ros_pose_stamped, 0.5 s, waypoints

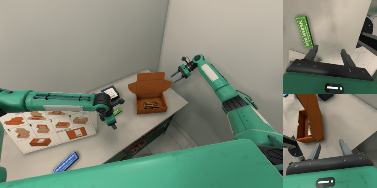R 690 -365 175, 3 70 -71, 100 -5 -1, 62. L 416 125 111, 1 0 -100, -94 -33 -1, 76. Base. Head -9 49. Camera 134 -13 673, 65 -10 -75, -15 -99 0
right_pose: {position: {x: 0.6904, y: -0.3647, z: 0.1748}, orientation: {x: -0.672, y: -0.635, z: -0.272, w: 0.264}}
right_gripper: {position: 0.0617}
left_pose: {position: {x: 0.4163, y: 0.1254, z: 0.1113}, orientation: {x: -0.815, y: 0.579, z: -0.005, w: 0.001}}
left_gripper: {position: 0.0756}
base: {forward: 0.0000, left: 0.0000, turn_left: 0.000}
head: {pan: -0.152, tilt: 0.848}

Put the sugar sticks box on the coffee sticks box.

right_pose: {position: {x: 0.6903, y: -0.3642, z: 0.1751}, orientation: {x: -0.673, y: -0.635, z: -0.272, w: 0.264}}
left_pose: {position: {x: 0.3195, y: 0.2929, z: 0.0907}, orientation: {x: -0.878, y: 0.478, z: -0.002, w: -0.001}}
